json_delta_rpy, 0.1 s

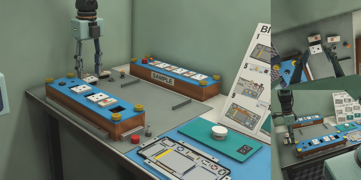R 495 218 858, 0 1 -100, 100 1 0, 62. Base. Camera -69 -619 1200, 64 67 -38, 73 -68 2

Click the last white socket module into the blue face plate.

{"arm": {"position": {"x": 0.1, "y": 0.1, "z": -4.1}, "rotation": {"roll": 0.0, "pitch": 0.0, "yaw": -0.5}}}
